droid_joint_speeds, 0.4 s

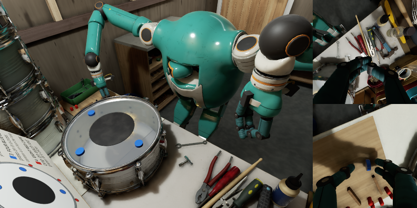R joints 39 111 -43 127 96 -47 -37, 350 -376 785, 6 17 -98, 32 93 18, 46, tips 0 -32 145, 12 31 146, -12 31 147. L joints 84 106 -36 123 -65 100 99, 370 349 1029, 1 1 -100, 61 80 1, 0, tips 0 -1 139, 12 7 141, -12 0 145. Torso joints 404. Base. Camera 718 385 1378, -55 -54 -64, -65 75 -7

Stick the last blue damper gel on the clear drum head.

[-0.03, 0.08, -0.04, -0.03, 0.09, 0.08, -0.12, 0.63, 0.000, 0.000, 0.000, 0.000, 0.000, 0.000, 0.000, 0.000, 0.000, 0.00, 0.00, 0.00, 0.00, 0.00, 0.00, 0.00, 1.00, 0.000, 0.000, 0.000, 0.000, 0.000, 0.000, 0.000, 0.000, 0.000, 0.000, 0.000, 0.000, 0.000]
